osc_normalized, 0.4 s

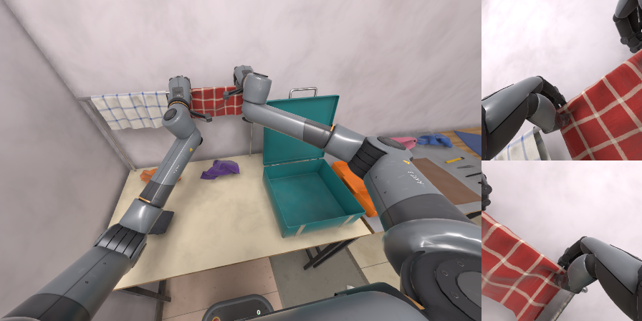R 795 -122 429, 67 1 -74, 74 1 67, 9, tips 17 34 123, 25 58 123, 6 60 124, -14 58 122. L 787 82 429, 88 1 -47, -47 -1 -88, 12, tips 17 -35 123, 25 -63 124, 6 -63 124, -14 -63 121. Base. Head -10 45. Camera 131 -14 682, 70 -12 -71, -17 -98 0

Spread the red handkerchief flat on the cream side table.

[-0.014, -0.002, 0.016, 0.000, 0.000, 0.000, 1.00, 0.000, 0.000, 0.000, 0.000, 0.000, 0.000, 0.000, 0.000, 0.000, 0.000, 0.000, 0.000, -0.018, -0.003, 0.010, 0.000, 0.000, 0.000, 1.00, 0.000, -0.008, -0.005, 0.000, 0.006, 0.000, 0.000, 0.007, -0.005, 0.000, 0.000, 0.000, 0.000, 0.000, 0.000, 0.000, 0.000]
